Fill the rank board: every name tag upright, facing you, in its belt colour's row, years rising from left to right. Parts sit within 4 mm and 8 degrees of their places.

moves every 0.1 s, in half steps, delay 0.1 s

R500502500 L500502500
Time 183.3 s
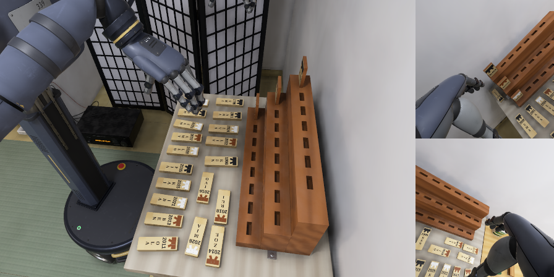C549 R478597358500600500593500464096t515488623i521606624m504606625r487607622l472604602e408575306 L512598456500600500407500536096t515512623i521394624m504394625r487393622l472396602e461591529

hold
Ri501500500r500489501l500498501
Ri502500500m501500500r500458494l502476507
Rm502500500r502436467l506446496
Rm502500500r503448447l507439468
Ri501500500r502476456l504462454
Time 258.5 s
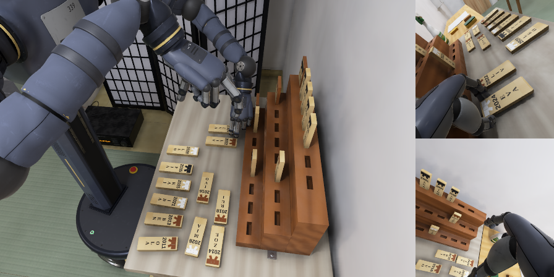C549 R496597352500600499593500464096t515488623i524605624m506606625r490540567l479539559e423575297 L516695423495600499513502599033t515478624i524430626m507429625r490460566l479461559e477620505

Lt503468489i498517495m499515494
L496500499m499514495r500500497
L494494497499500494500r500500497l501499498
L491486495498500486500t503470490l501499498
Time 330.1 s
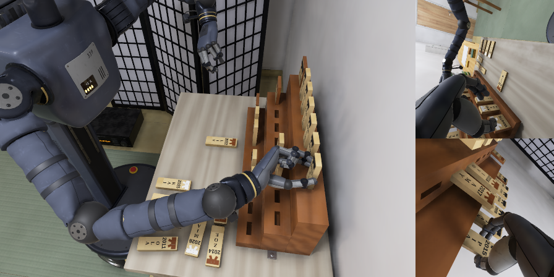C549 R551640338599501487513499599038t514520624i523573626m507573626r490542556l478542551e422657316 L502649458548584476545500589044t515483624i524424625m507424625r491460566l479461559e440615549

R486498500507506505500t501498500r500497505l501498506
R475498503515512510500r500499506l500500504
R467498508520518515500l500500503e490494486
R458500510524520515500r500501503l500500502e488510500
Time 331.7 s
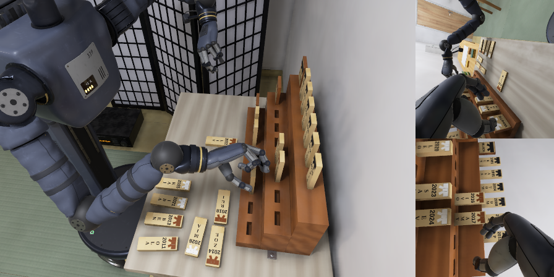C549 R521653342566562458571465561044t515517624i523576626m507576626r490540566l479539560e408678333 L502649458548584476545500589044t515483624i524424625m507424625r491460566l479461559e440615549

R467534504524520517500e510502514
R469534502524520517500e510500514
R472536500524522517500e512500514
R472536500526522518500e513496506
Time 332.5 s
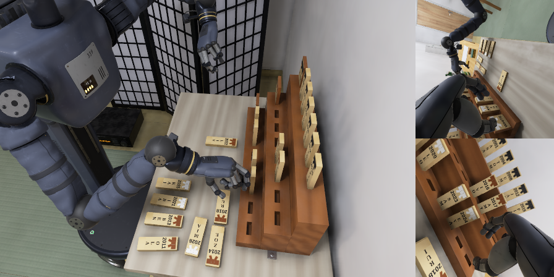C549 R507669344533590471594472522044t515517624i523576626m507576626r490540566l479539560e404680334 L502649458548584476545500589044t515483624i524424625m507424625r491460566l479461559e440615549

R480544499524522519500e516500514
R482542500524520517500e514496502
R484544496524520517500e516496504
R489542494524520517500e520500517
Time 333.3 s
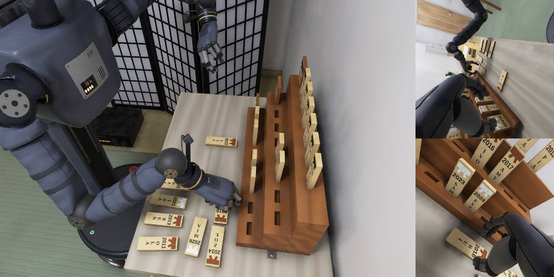C549 R501686344503600499599496487044t515517624i523576626m507576626r490540566l479539560e405680335 L502649458548584476545500589044t515483624i524424625m507424625r491460566l479461559e440615549

R496504497
R498502498500500500500
hold
hold
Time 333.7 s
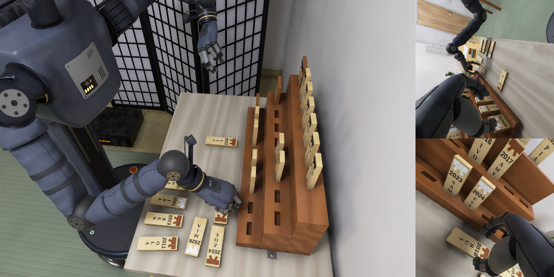C549 R502687344502600500599498486044t515517624i523576626m507576626r490540566l479539560e406679334 L502649458548584476545500589044t515483624i524424625m507424625r491460566l479461559e440615549

R496502499
R496508499
R498524500500502500500
R498534502
R498532502
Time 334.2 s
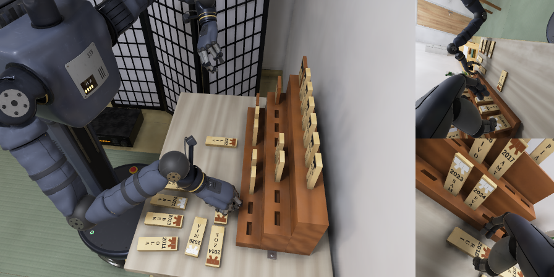C549 R502690344502600500599499485044t515517624i523576626m507576626r490540566l479539560e404681335 L502649458548584476545500589044t515483624i524424625m507424625r491460566l479461559e440615549

R496526499t500507500i500493500m500493500
R496520497t500503500i500496500m500498500
R498514498t501511499i500494499m499495499r500500499l500500499
Rt502521495i499490498m499490497r500500497l501500497
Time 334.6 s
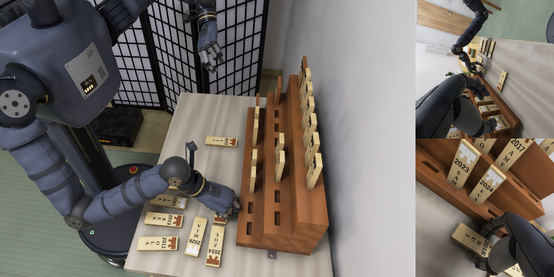C549 R501695345502600500599498485034t515522624i523571625m507571625r490540566l479539559e402681336 L502649458548584476545500589044t515483624i524424625m507424625r491460566l479461559e440615549

Rt503531490i499485496m499486495
Rr500500497
Ri498484496m500485495r500500497l501500497
hold
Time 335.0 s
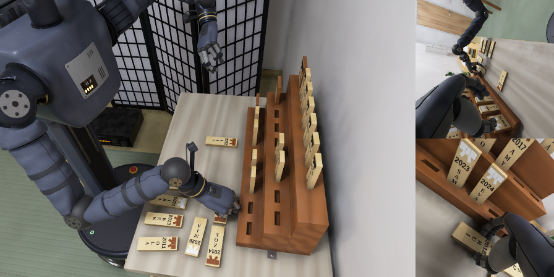C549 R501695345502600500599498485030t515525624i524570625m506570625r490540562l479539556e402681336 L502649458548584476545500589044t515483624i524424625m507424625r491460566l479461559e440615549

Rr500500497
R498504498t502529490r500500497l500500498
hold
hold
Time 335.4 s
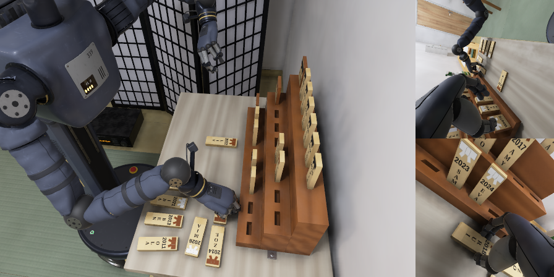C549 R502695345502600500599498485030t515525624i523570625m507569625r490540558l479540552e402681336 L502649458548584476545500589044t515483624i524424625m507424625r491460566l479461559e440615549

Rr499501498l500501499
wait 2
R498500498498496498500r500502499l500501499
R496494499493492495500
R496484501485488490500
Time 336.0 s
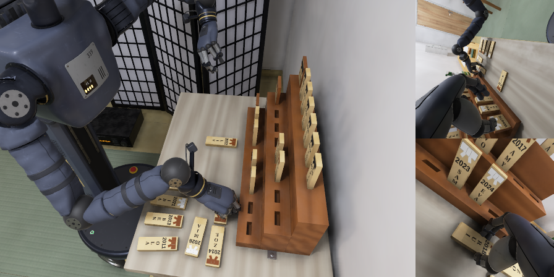C549 R502694344505600496599495489030t515525624i523570625m507570625r490542556l478541551e402681335 L502649458548584476545500589044t515483624i524424625m507424625r491460566l479461559e440615549

R496474501480484485500
R496466501476480483500
R498462502476478483500
R500462502476478483500
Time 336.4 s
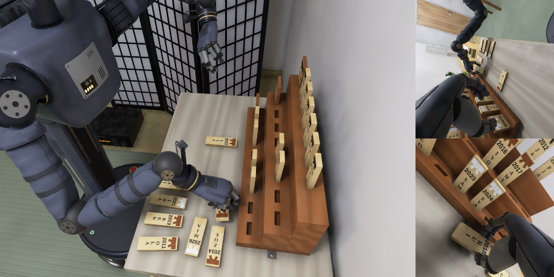C549 R502687345517597482599483504030t515525624i523570625m507570625r490542556l478541551e399680331 L502649458548584476545500589044t515483624i524424625m507424625r491460566l479461559e440615549

R500460502476478483500
R500460500476478483500
R502462500476478483500
R504462501476478483500
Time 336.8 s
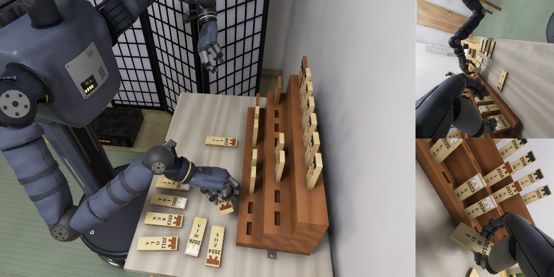C549 R504678345534589469593473525030t515525624i523570625m507570625r490542556l478541551e397678325 L502649458548584476545500589044t515483624i524424625m507424625r491460566l479461559e440615549

R504462499476478483500
R506464499476478483500
R508466499476478483500
R510466497476480483500
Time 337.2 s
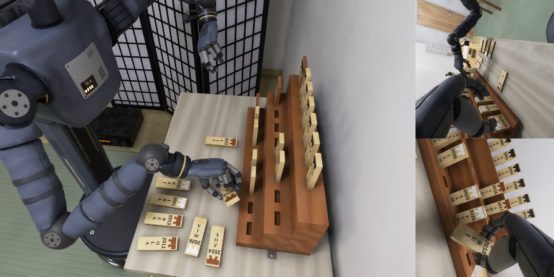C549 R506668345551576460583468545030t515525624i523570625m507570625r490542556l478541551e395674319 L502649458548584476545500589044t515483624i524424625m507424625r491460566l479461559e440615549

R510466497476480483500
R513466496476478483500
R515468494476478483500
R517472494476478483500
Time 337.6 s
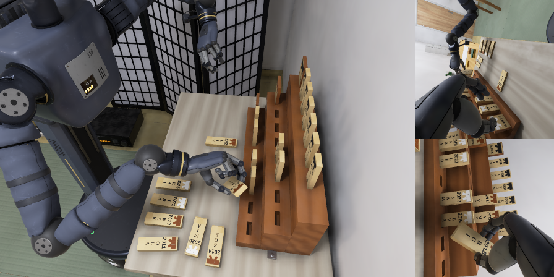C549 R511660344567560457570468564030t515525624i523570625m507570625r490542556l478541551e395669312 L502649458548584476545500589044t515483624i524424625m507424625r491460566l479461559e440615549

R519472495476478483500
R523474495476478483500
R525476493476478483500
R529482492476478483500
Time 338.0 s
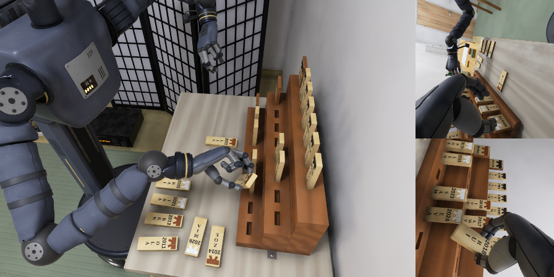C549 R517653343581543460554474580030t515525624i523570625m507570625r490542556l478541551e396662305 L502649458548584476545500589044t515483624i524424625m507424625r491460566l479461559e440615549

R531488492476478483500
R534492490476478483500
R536496491476478483500
R538504491476478483500
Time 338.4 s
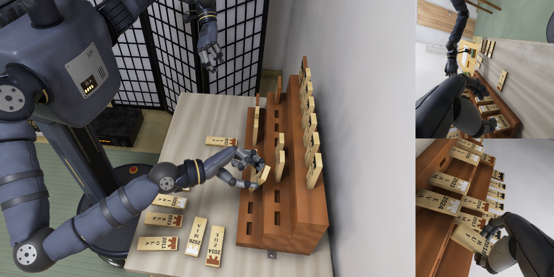C549 R526650342592524468536484592030t515525624i523570625m507570625r490542556l478541551e400653299 L502649458548584476545500589044t515483624i524424625m507424625r491460566l479461559e440615549

R536510489476478483500
R532512488476478483500
R528512490476478483500
R519512493482482485500
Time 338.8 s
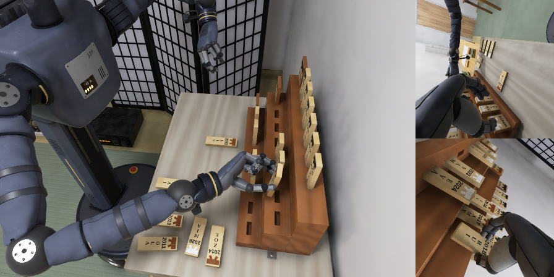C549 R534652341598506481519498598030t515525624i523570625m507570625r490542556l478541551e406639295 L502649458548584476545500589044t515483624i524424625m507424625r491460566l479461559e440615549

R509508495487488490500
R502506498
R498502500498498500500
hold
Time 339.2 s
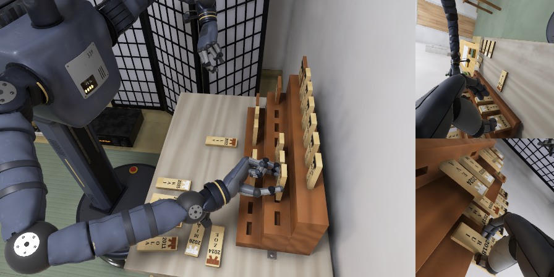C549 R536652340599500486514504599030t515525624i523570625m507570625r490542556l478541551e409635294 L502649458548584476545500589044t515483624i524424625m507424625r491460566l479461559e440615549

hold
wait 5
R494502499
R494506497502500500500
R496510497
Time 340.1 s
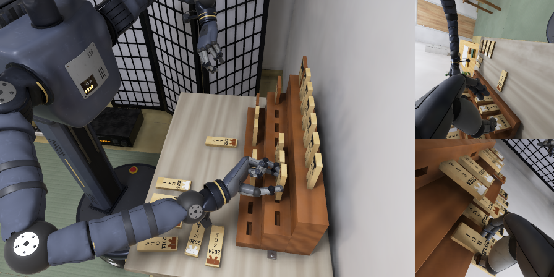C549 R536653340599501486514504599030t515525624i523570625m507570625r490542556l478541551e409635294 L502649458548584476545500589044t515483624i524424625m507424625r491460566l479461559e440615549

R496512499502500498500
R496512499
R496512499
R496510499
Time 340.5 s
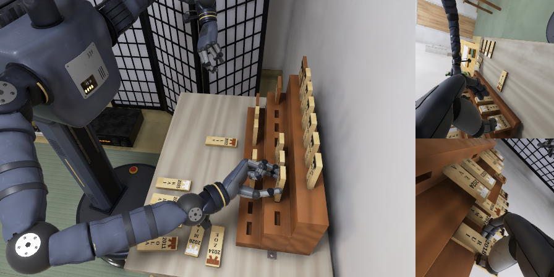C549 R536655340599501486514502599030t515525624i523570625m507570625r490542556l478541551e409637295 L502649458548584476545500589044t515483624i524424625m507424625r491460566l479461559e440615549

R496512499
R496514497
R496514497
R496512499
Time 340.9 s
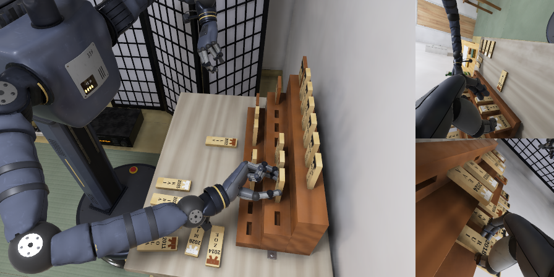C549 R536657340599500487513502599030t515525624i523570625m507570625r490542556l478541551e408639296 L502649458548584476545500589044t515483624i524424625m507424625r491460566l479461559e440615549

R496512499
R496510499
R498506500
hold
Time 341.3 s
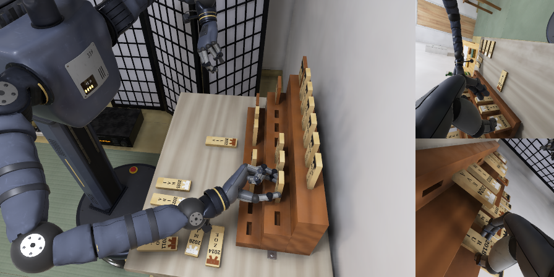C549 R536659340599500486514502599030t515525624i523570625m507570625r490542556l478541551e409640296 L502649458548584476545500589044t515483624i524424625m507424625r491460566l479461559e440615549

hold
R496502499t501524493i499488497m499488496r500501499
R496500499t500509498i500495499m500495499r500501500
Rt500499500i500501500m500501500r500499500
Rt500498500i500502500m500502500r500499500
R494500499t500497500i500503500m500503500
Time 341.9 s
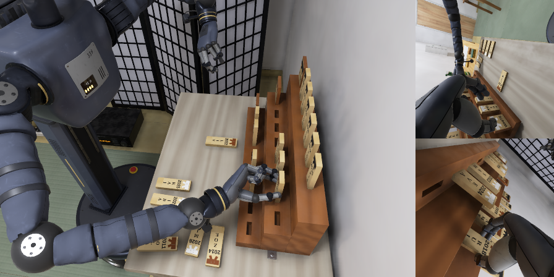C549 R536659340599501486514502599033t515523624i523571625m507571625r490542556l478541551e409640296 L502649458548584476545500589044t515483624i524424625m507424625r491460566l479461559e440615549

R492500499500500502500t500497500i500504500m500504500
R486500500501500506500t500495500i500505500m500505500r500499504l501498502
R480498501502500512500i500503500m500503500l500498505
R466496501503500523500t500498500i500501500r500499507l500500504
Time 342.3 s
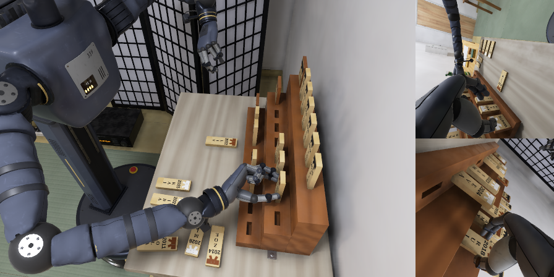C549 R534659341599504486513502599042t515519624i523576625m507576625r490541558l479540552e407637294 L502649458548584476545500589044t515483624i524424625m507424625r491460566l479461559e440615549

R449498503506500533500l500500503
R437500500507500537500r500500504
R432504499507500537500l500500502
R430508498507500537500r500500502l500500502
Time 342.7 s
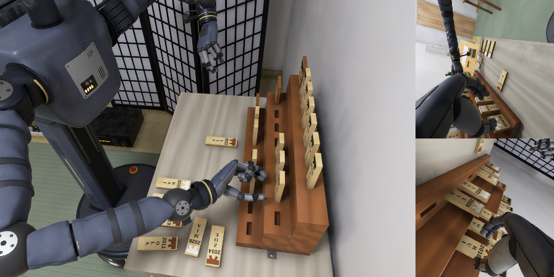C549 R523659341595528487513502599044t515517624i523576625m507576625r490540564l479539556e403618288 L502649458548584476545500589044t515483624i524424625m507424625r491460566l479461559e440615549

R432512499507498539500
R432512495507498539500l500500502
R436512493507500537500
R446512493506502531500
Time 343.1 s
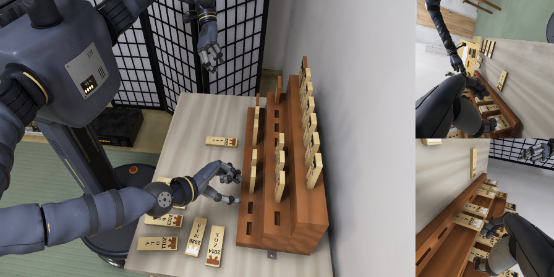C549 R508663340583554490512501599044t515517624i523576625m507576625r490540566l478539559e402593289 L502649458548584476545500589044t515483624i524424625m507424625r491460566l479461559e440615549

R458510494503500525500
R462510495503500523500e525454524
R464510497503500523500l501499500e513480512
R462512495503500521500e509490507
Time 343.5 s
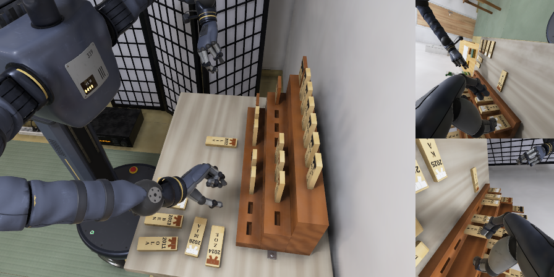C549 R498665340572569491512500599044t515517624i523576625m507576625r490540566l478540559e401584291 L502649458548584476545500589044t515483624i524424625m507424625r491460566l479461559e440615549

R462512495503500523500e509492505
R462514495505500523500e511494506
R454518494506500527500e511496506
R445524492505500535500e510496503
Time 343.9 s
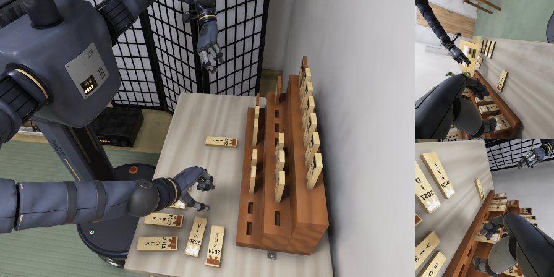C549 R490668339559581493512499599044t515517624i523576625m507576625r491540566l479539559e398584290 L502649458548584476545500589044t515483624i524424625m507424625r491460566l479461559e440615549

R439528492505500539500e516498504
R441532490505500539500e522502505
R445538490507500537500e529508506
R448542493507500537500e535514507
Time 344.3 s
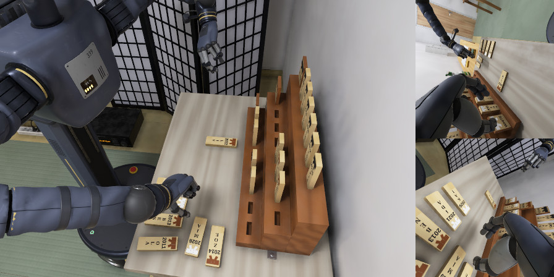C549 R476675337534594497512499599044t515517624i523576625m507576625r491540566l479539559e397586289 L502649458548584476545500589044t515483624i524424625m507424625r491460566l479461559e440615549

R460544495507500537500e542524506
R472544496505500537500e552536507
R482536496504500531500e549532509
R492524497503500521500e547520512
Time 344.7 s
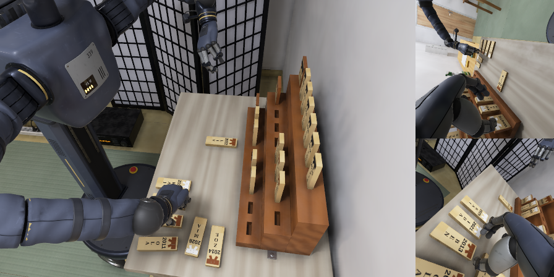C549 R468685336506600501512498599044t515517624i523576625m507576625r491540566l479539559e402593289 L502649458548584476545500589044t515483624i524424625m507424625r491460566l479461559e440615549

R498512498503500510500e537512511
R498506500
hold
hold
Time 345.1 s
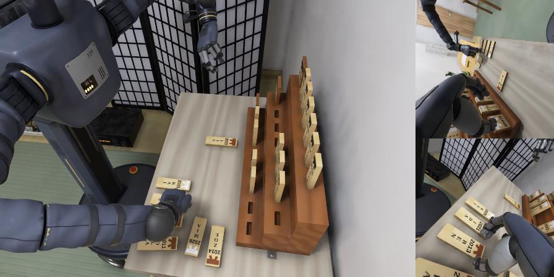C549 R467687336499600502513498599044t515517624i523576625m507576625r491540566l479539559e405594289 L502649458548584476545500589044t515483624i524424625m507424625r491460566l479461559e440615549

R496500497
hold
hold
R498500498
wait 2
R498518498e520516505
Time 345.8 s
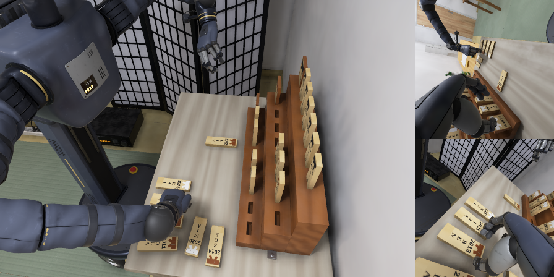C549 R467687336499600502513498599044t515517624i523576625m507576625r491540566l479539559e404594289 L502649458548584476545500589044t515483624i524424625m507424625r491460566l479461559e440615549

R498534498498500500500e522532503
R496536497e525528506
R498528498t500504500i500496500m500496500e522524505
R498520500t500512500i500488500m500489500
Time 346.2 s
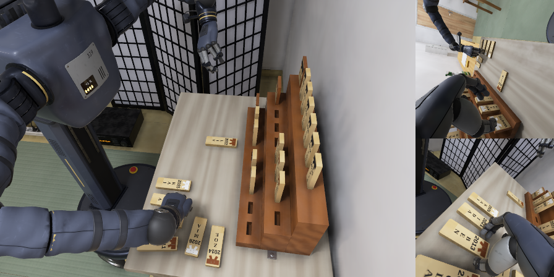C549 R468693336499600501513499599042t515518624i523575625m507575625r491540566l479539559e405600289 L502649458548584476545500589044t515483624i524424625m507424625r491460566l479461559e440615549

R496514499t501508499i500496499m500496499
Rt500501500i500498500m500498500
Rt501510498i499495499m499495498r500500499l500501499
R496504499t502521495i499488498m499489497r500500497l500500498
Rt503531490i498484496m499485495l501500497
